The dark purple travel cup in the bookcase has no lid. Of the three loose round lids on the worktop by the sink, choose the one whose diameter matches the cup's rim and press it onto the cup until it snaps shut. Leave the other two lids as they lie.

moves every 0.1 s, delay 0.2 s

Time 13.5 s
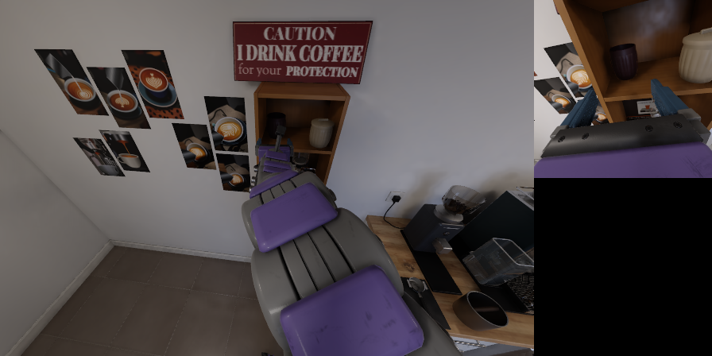C539 R505579400503513599600500497094e506542284 E506539

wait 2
R502498498
R502497497
R502496497
R502497497
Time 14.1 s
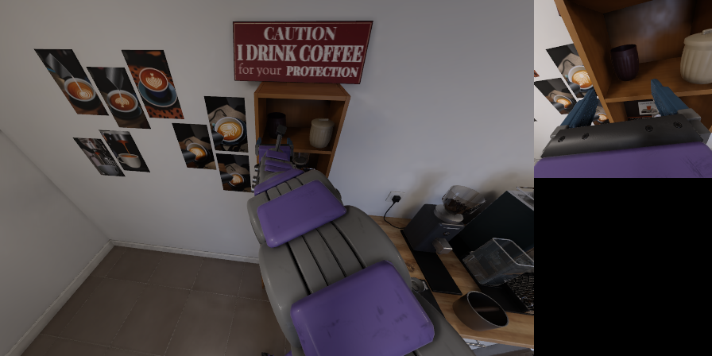C539 R505579400502512599600500498094e507542284 E506539

R502498498
hold
hold
R502499502
R503499508500499500500
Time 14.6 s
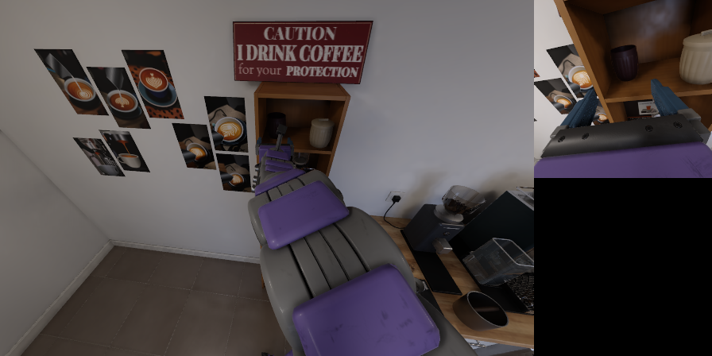C539 R505579399502512599600500498094e507542284 E506539

R505501518
R507503526500499500500
R507504532500498500500
R507501534501498500500
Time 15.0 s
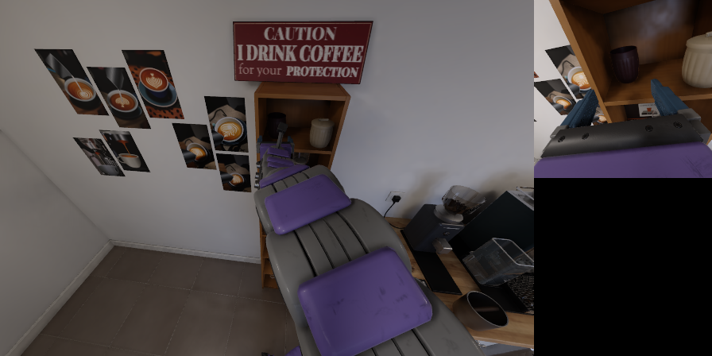C539 R506579406502513599600500498094e510543292 E506539

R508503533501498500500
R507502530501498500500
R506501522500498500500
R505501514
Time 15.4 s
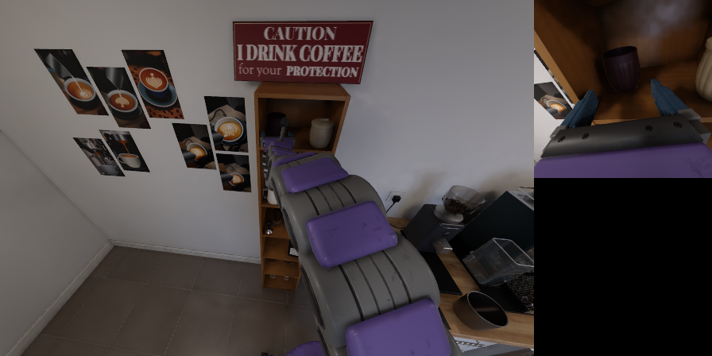C539 R508581419500512599600500500094e514546302 E506539

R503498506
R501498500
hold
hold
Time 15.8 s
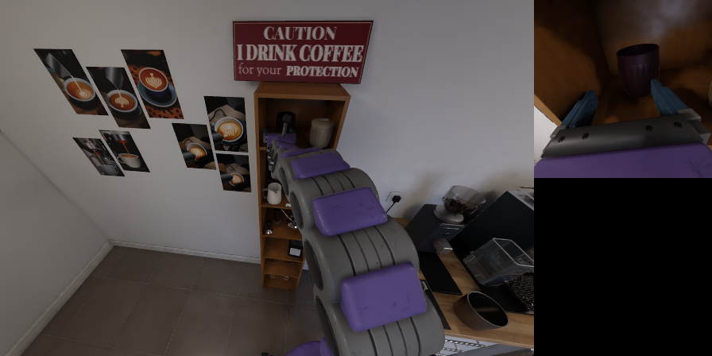C539 R510582427498513599600500502094e517548309 E506539

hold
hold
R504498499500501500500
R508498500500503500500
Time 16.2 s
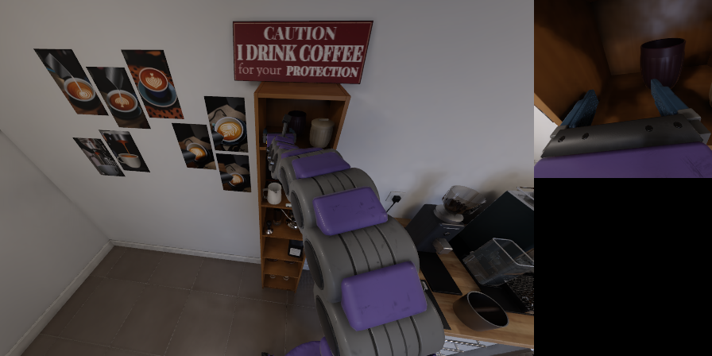C539 R510582427498513599600500502094e517548309 E506539

R513498502501507500500
R518498503501510500500
R519499503500510500500
R519499503500510500500
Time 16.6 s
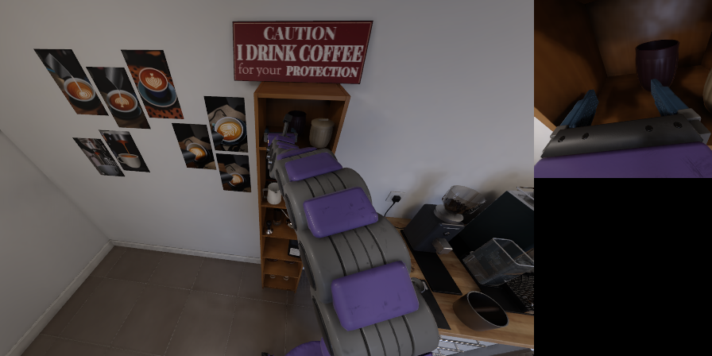C539 R513582428505512599600500495094e511550310 E506539

R514499502501508500500
R509500500500505500500
R506499499
R504498498
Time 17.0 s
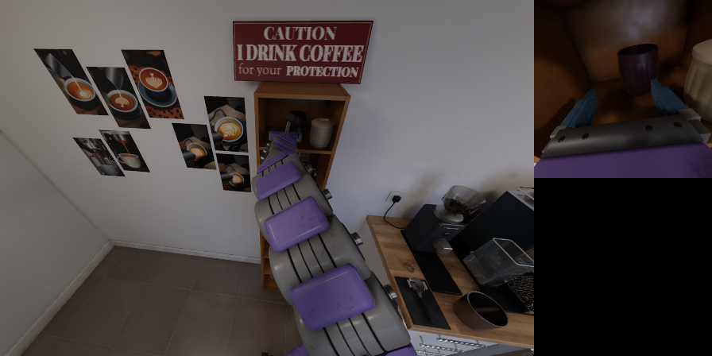C539 R520582430518512598598500482094e505554311 E506539

hold
hold
R503498499501502501500
R504498501501505501500
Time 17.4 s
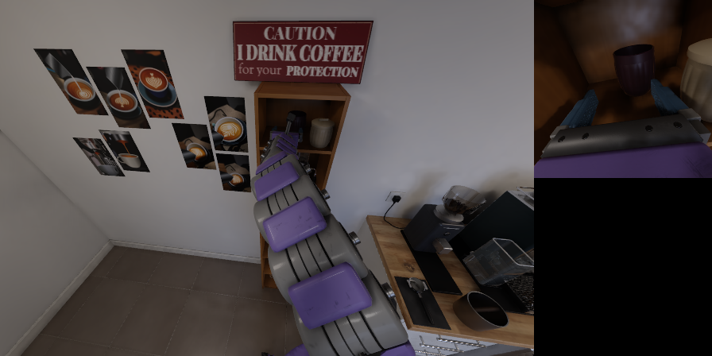C539 R520582430519512597598499481094e506554311 E506539

R506498502501509500500
R509498503500512500500
R510498503500513501500
R511498503500514501500
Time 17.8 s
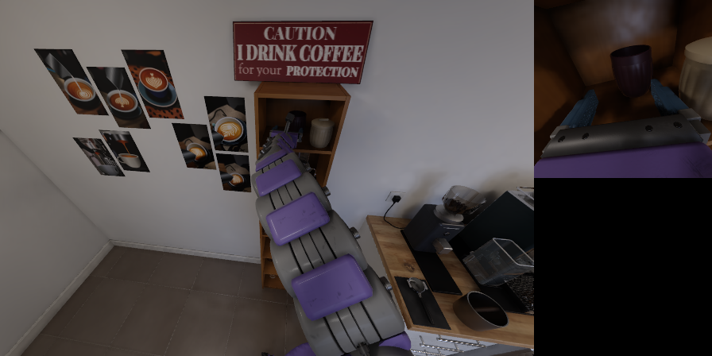C539 R522582431528512595596500472094e506554315 E506539

R509499502500511500500
R506498500501507500500
hold
R502498497501502499500
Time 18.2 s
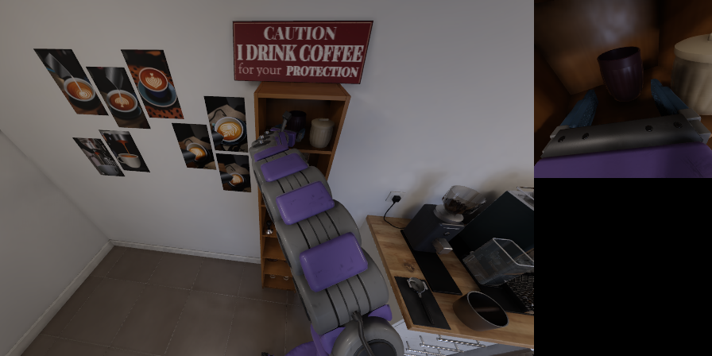C539 R526582433544513589590501456094e505555319 E506539

R502498498
R502498499500500500500
hold
hold
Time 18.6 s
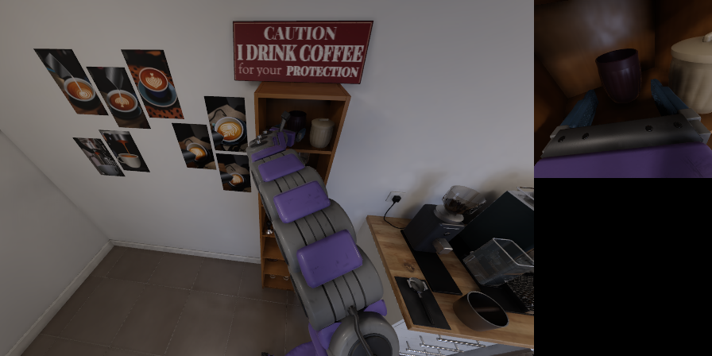C539 R526582433546512588589500454094e504555320 E506539

R503499502
R505499507
R509499514
R512498520
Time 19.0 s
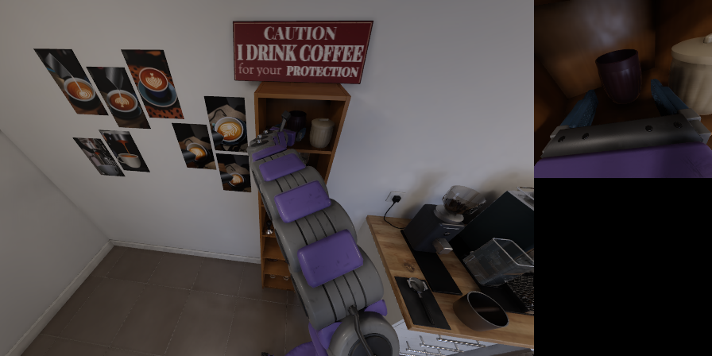C539 R526582434545512588589500454094e505556321 E506539

R513496522
R512496521
R509497515
R506497509
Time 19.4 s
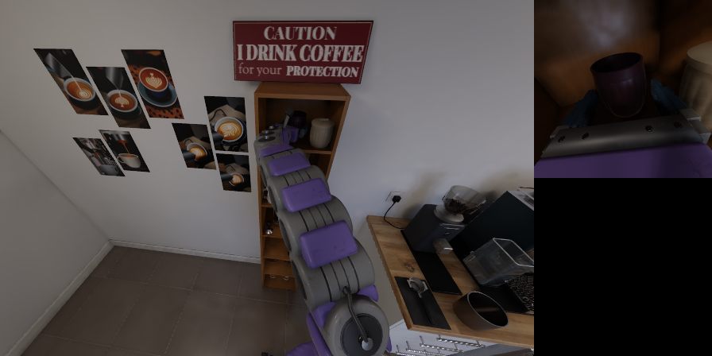C539 R531582443546513588589500454094e510560330 E506539

hold
R502497499
hold
R501498499500500500462
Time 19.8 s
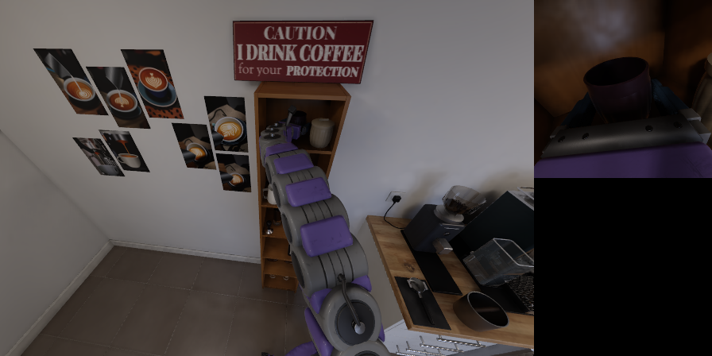C539 R533582447546512588589500454094e511562332 E506539

hold
hold
R502498498
hold
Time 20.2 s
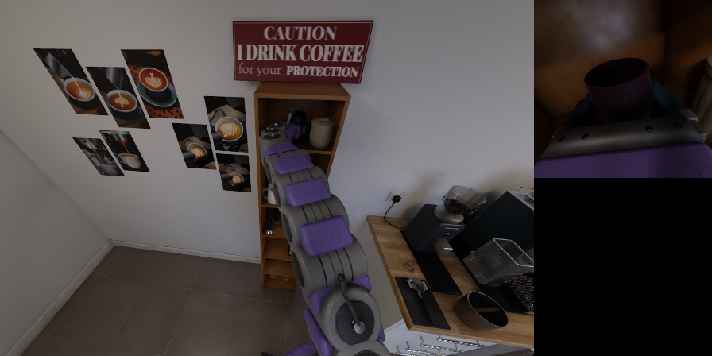C539 R533582448546512588589500454084e511562333 E506539

hold
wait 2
R500496496
R499495493
R494494484
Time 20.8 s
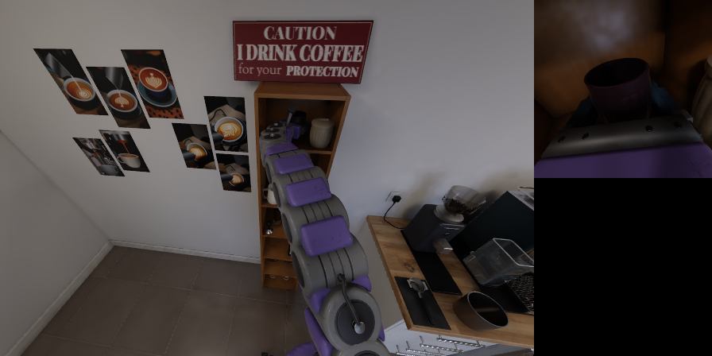C539 R533582447546512588589500454083e511561332 E506539

R489494474
R483495462
R479497455
R477497451
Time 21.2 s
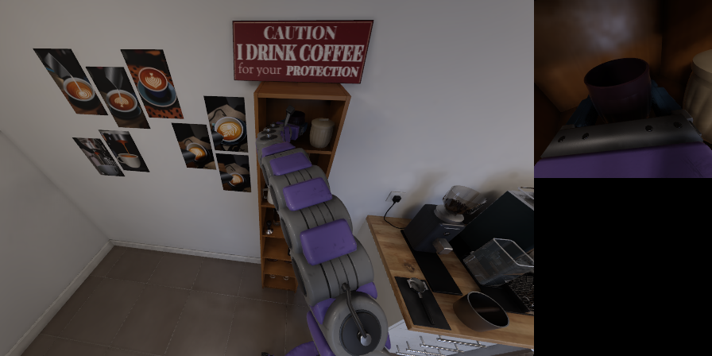C539 R530580441545511588589500454083e508558326 E506539

R477499451
R477498451
R477499451e482489462
R478501452
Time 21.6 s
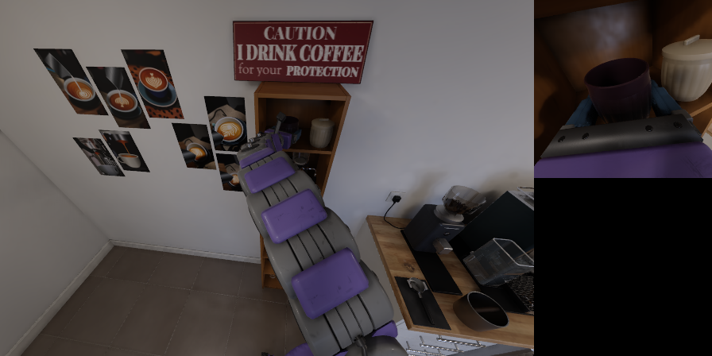C539 R518580419545511589589500455083e496551304 E506539

R479505456
R484517465
R489531474
R494543482499500500500
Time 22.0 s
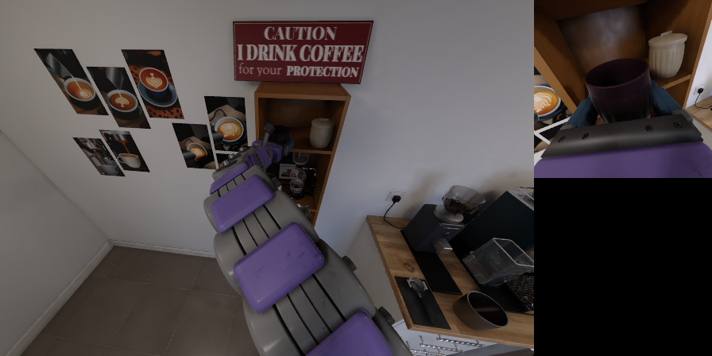C539 R510581402545511589589500455083e490548292 E506539

R496549486
R498552487e476535501
R498553487e477537501
R498551488e478537501
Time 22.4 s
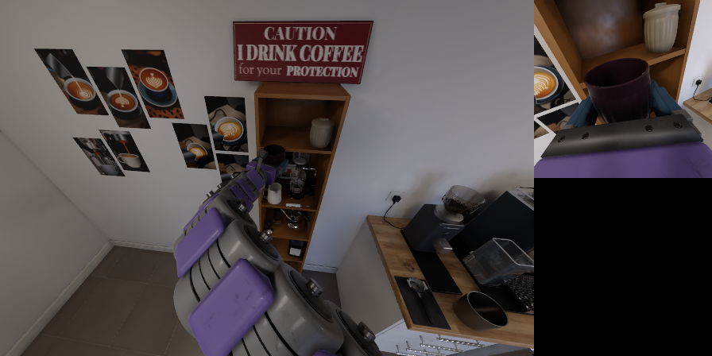C539 R506601393545512589589500455083e477563286 E506539

R499550488500500500500e479540501
R499551488500499500500e480542502
R498551488e481542501
R499552487
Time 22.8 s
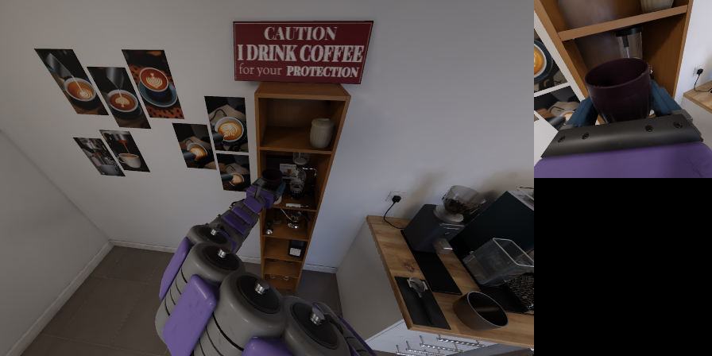C539 R505622388545512589589500455083e470577286 E506539

R499551487
R498551487499500501500
R498551488
R498552488499499500500
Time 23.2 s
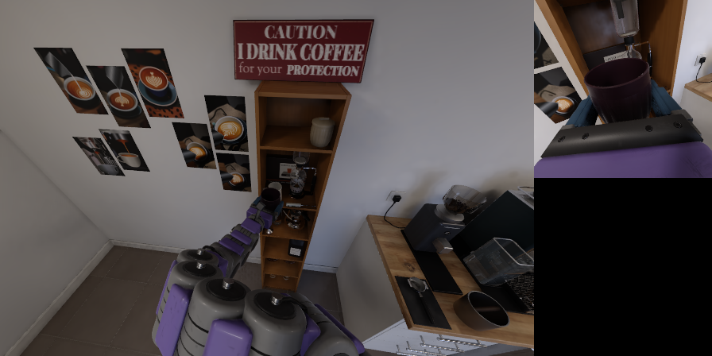C539 R504644383544511589590500456083e462596286 E506539

R498551488
R499550488
R499551488
R499549489e497535512
